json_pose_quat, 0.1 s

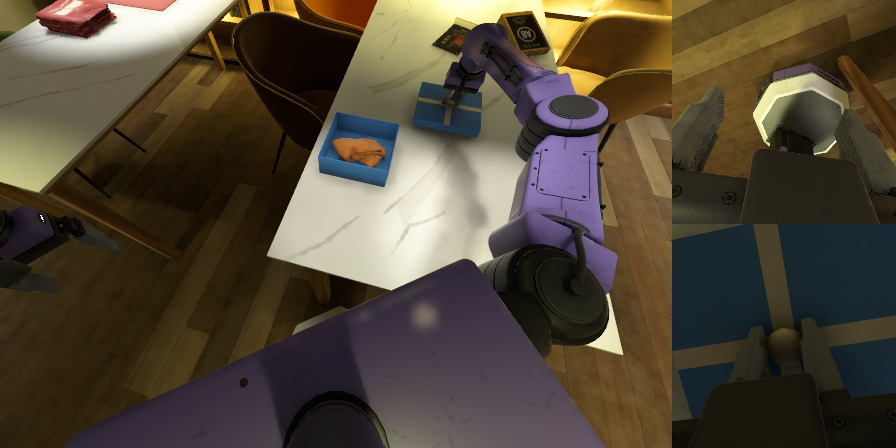R 618 -649 806, 28 -23 -93, -64 -77 0, 29. L 399 338 912, 0 0 -100, 33 -94 0, 94. Base. Head -23 63. Camera 109 -25 1314, 42 -18 -89, -39 -92 0
{"right": {"position": [0.618, -0.649, 0.806], "rotation": [0.062, 0.924, -0.335, 0.172], "gripper": 0.029}, "left": {"position": [0.399, 0.338, 0.912], "rotation": [0.001, 0.986, 0.168, -0.001], "gripper": 0.094}, "base": [0.000, 0.000, 0.000], "head": [-0.401, 1.100]}

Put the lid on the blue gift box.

{"right": {"position": [0.617, -0.641, 0.846], "rotation": [0.063, 0.924, -0.336, 0.172], "gripper": 0.019}, "left": {"position": [0.399, 0.338, 0.913]}}
